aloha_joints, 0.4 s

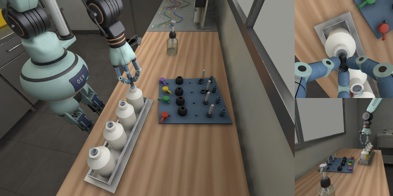R joints 14 22 118 6 31 39, 438 -97 196, 9 2 -100, 54 -84 3, 11, tips 0 -15 146, 12 6 146, -10 6 146. Torso joints 319. Base. Camera 642 -504 556, -23 64 -73, 97 23 -10
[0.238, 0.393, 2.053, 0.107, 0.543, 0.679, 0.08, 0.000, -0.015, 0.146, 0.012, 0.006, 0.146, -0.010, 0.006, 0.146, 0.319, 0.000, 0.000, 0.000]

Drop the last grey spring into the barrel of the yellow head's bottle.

[0.237, 0.432, 2.064, 0.116, 0.492, 0.668, 0.00, 0.000, -0.011, 0.145, 0.008, 0.003, 0.144, -0.007, 0.004, 0.144, 0.319, 0.000, 0.000, 0.000]
